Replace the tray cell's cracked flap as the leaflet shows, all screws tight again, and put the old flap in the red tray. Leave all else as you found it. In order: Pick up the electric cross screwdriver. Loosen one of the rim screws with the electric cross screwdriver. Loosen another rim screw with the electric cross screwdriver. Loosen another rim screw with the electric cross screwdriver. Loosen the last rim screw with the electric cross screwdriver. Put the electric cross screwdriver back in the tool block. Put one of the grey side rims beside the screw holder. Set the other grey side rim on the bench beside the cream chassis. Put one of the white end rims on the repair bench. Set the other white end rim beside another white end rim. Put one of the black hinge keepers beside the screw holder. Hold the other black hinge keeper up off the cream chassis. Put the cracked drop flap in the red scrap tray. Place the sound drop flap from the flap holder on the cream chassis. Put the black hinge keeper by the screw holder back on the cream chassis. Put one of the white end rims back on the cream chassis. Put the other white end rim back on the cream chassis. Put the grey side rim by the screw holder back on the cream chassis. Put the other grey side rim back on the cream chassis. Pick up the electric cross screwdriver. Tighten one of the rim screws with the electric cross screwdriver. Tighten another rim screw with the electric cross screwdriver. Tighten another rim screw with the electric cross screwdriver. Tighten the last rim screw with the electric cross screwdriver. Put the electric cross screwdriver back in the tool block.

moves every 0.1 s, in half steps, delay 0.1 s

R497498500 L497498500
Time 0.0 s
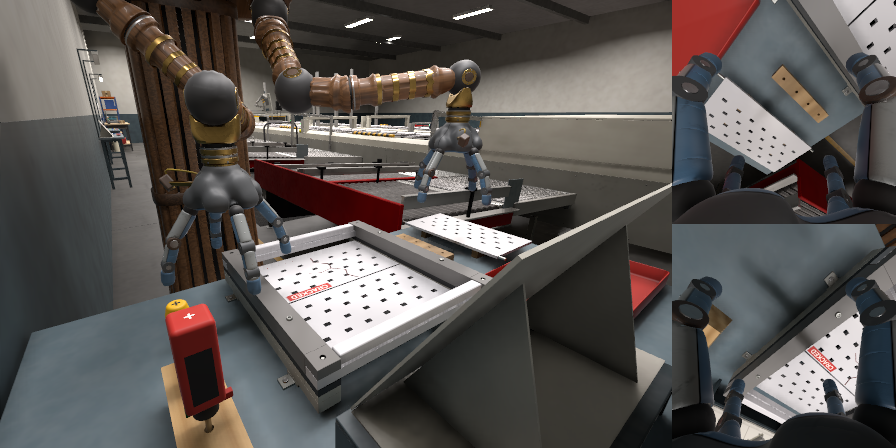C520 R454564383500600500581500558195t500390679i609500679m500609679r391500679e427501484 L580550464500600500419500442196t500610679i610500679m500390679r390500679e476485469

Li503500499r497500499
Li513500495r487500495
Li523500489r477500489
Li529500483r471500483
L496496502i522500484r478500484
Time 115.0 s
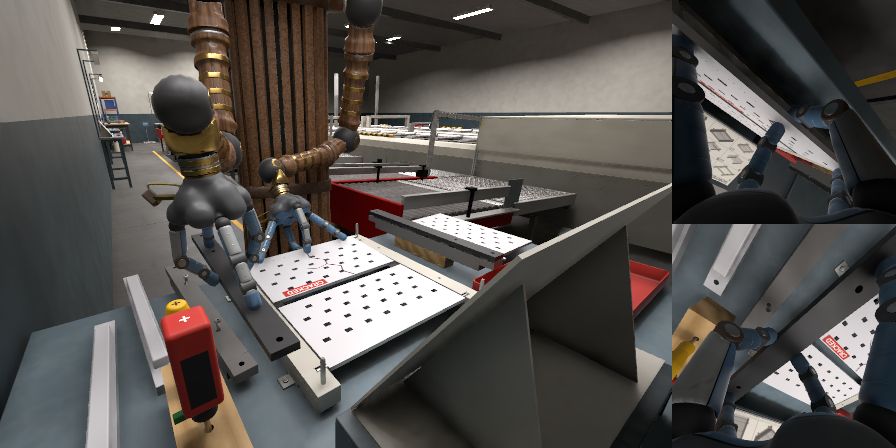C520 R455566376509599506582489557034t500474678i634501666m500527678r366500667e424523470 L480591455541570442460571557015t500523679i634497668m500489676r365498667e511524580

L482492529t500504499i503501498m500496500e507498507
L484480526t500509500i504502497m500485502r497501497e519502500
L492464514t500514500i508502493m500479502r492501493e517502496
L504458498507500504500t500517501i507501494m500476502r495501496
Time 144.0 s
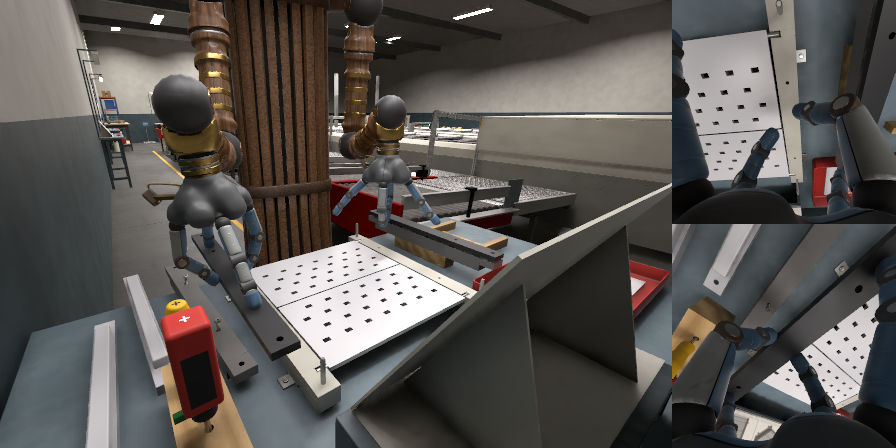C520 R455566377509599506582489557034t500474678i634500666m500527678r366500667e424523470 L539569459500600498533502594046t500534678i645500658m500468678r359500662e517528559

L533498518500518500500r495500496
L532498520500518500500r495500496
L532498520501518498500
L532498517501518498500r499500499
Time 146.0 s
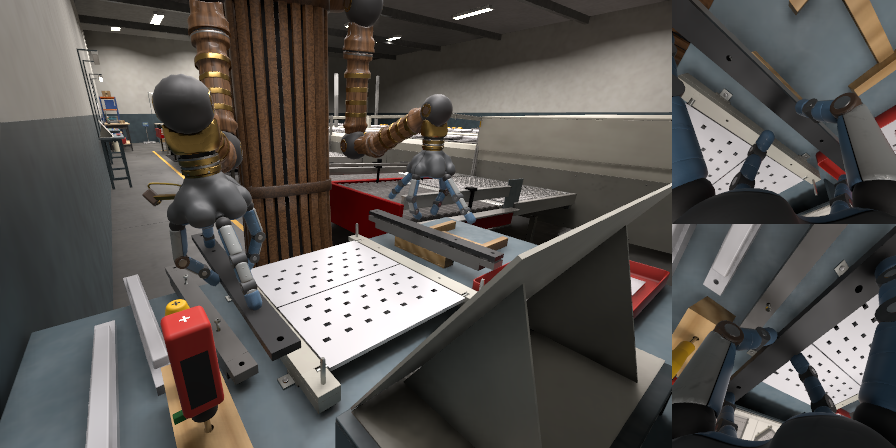C520 R455566377509599506582489557034t500474678i634500666m500527678r366500667e424523470 L569568475500600500582500558049t500534679i646500657m500466679r356500659e519528561

hold
hold
hold
L497500501
hold
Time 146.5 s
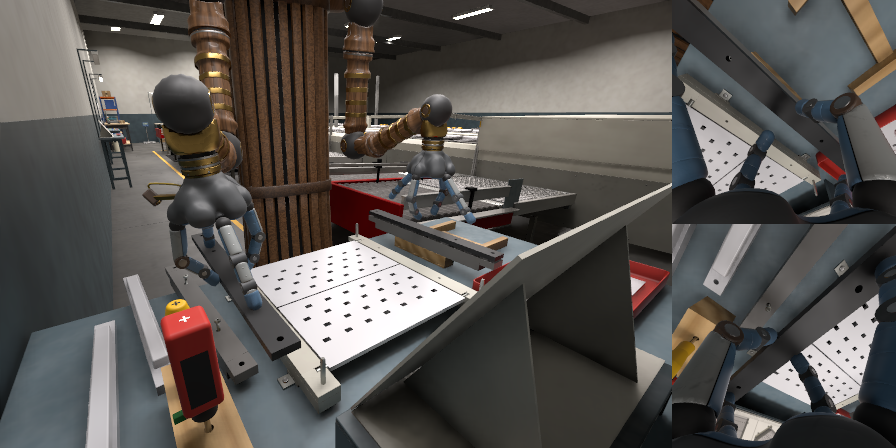C520 R455566377509599506582489557034t500474678i634500666m500527678r366500667e424523470 L569568474500600500582500558049t500534679i646500657m500466679r356500659e519528561

hold
hold
L500514504
L501530506
L502542504e489500503
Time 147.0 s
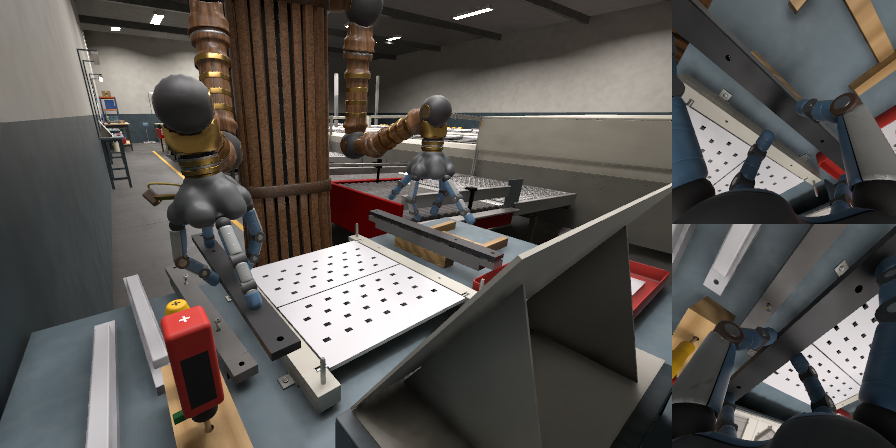C520 R455566377509599506582489557034t500474678i634500666m500527678r366500667e424523470 L569571475500600501582500558049t500534679i646500657m500466679r356500659e518528562

L502548501
L500540500
L499526502
L500512504
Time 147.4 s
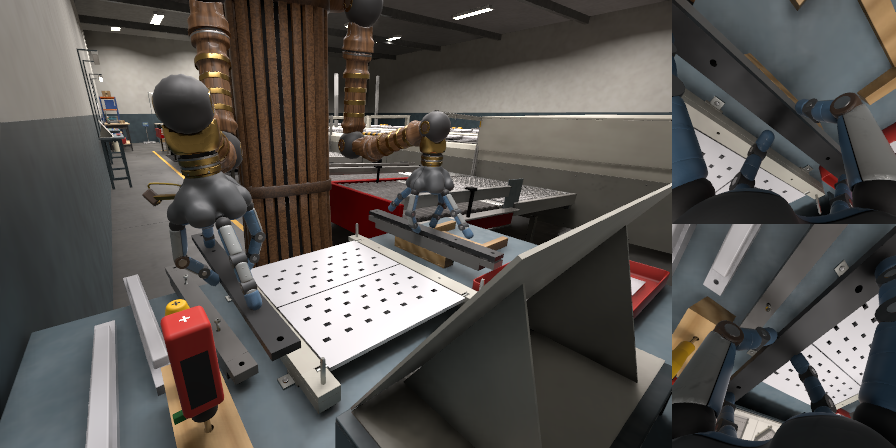C520 R455566377509599506582489557034t500474678i634500666m500527678r366500667e424523470 L570580475500600501582500558049t500534679i646500657m500466679r356500659e516527563

hold
hold
L499500502
Lt500496500m500503500
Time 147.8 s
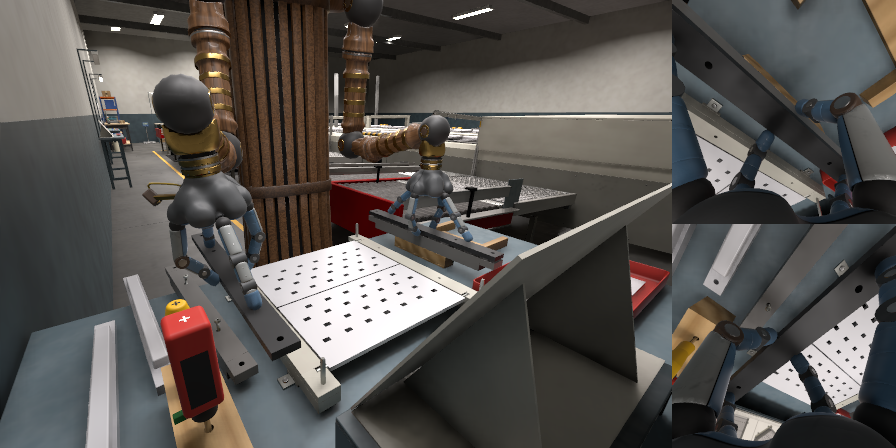C520 R455566377509599506582489557034t500474678i634500666m500527678r366500667e424523470 L570581475500600500581500558049t500534679i646500657m500466679r356500659e516527563

Lt500494500m500505500
Lt500494500m500505500
Lt500494500m500506500
Lt500494500m500506500
